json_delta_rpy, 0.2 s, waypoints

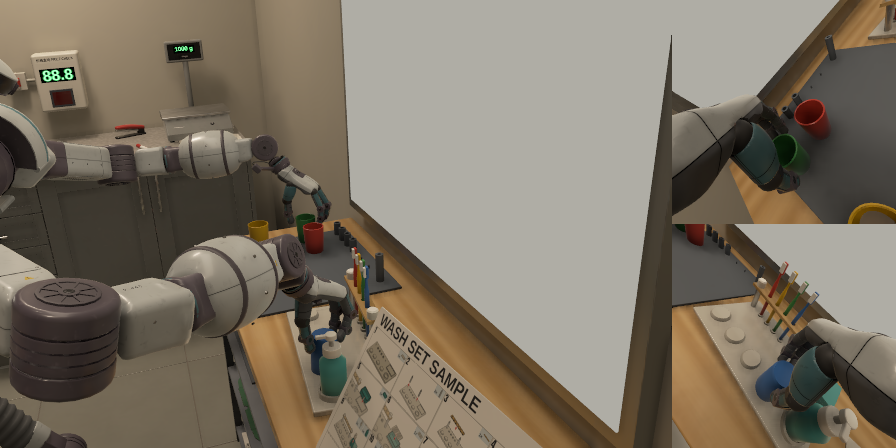R 740 -138 88, -1 2 -100, 86 52 0, 48, tips 22 22 154, 34 91 155, 9 90 154. L 789 573 83, 0 0 -100, -93 36 0, 73, tips 21 -11 153, 34 -104 155, 9 -104 154. Base. Camera 613 -1239 762, 14 92 -36, 98 -17 -5

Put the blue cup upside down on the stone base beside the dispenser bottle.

{"right": {"position": {"x": -0.1, "y": -0.1, "z": -0.5}, "grip": 0.42, "thumb": {"thumb_x": 0.1, "thumb_y": -0.2, "thumb_z": -0.2}, "index": {"index_x": -0.2, "index_y": 0.5, "index_z": -0.2}, "middle": {"middle_x": 0.1, "middle_y": 0.6, "middle_z": -0.3}}, "left": {"position": {"x": 0.0, "y": -0.2, "z": -0.2}, "rotation": {"roll": -0.4, "pitch": -0.1, "yaw": -0.5}, "grip": 0.55, "thumb": {"thumb_x": 0.0, "thumb_y": -3.8, "thumb_z": 0.0}, "index": {"index_x": 0.0, "index_y": 4.8, "index_z": 0.0}, "middle": {"middle_x": 0.0, "middle_y": 4.8, "middle_z": 0.0}}, "base": {"forward": 0.4, "left": 0.1, "turn_left": 0.0}}
